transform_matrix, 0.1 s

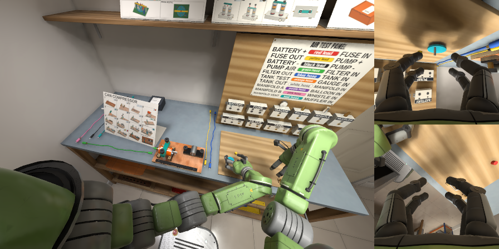R 472 -359 153, 0 0 -100, 73 -68 0, 38, tips 18 -27 146, 18 27 146, -18 26 146, -18 -26 146. L 526 -166 59, 73 26 -63, -33 94 0, 56, tips 18 36 146, 18 -36 147, -18 -36 147, -18 36 147. Base. Camera 109 16 768, 65 15 -74, 23 -97 0
right matrix: 0.680 0.733 0.002 0.472 0.733 -0.680 0.000 -0.359 0.001 0.001 -1.000 0.153; gripper: 0.038; thumb: 0.018 -0.027 0.146; index: 0.018 0.027 0.146; middle: -0.018 0.026 0.146; ring: -0.018 -0.026 0.146
left matrix: -0.595 -0.332 0.732 0.526 -0.206 0.943 0.260 -0.166 -0.777 0.004 -0.629 0.059; gripper: 0.056; thumb: 0.018 0.036 0.146; index: 0.018 -0.036 0.147; middle: -0.018 -0.036 0.147; ring: -0.018 0.036 0.147
base: 0.000 0.000 0.000

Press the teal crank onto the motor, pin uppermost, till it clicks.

right gripper: 0.039; thumb: 0.018 -0.027 0.147
left matrix: -0.480 -0.323 0.815 0.532 -0.165 0.946 0.278 -0.164 -0.861 -0.001 -0.508 0.044; gripper: 0.055
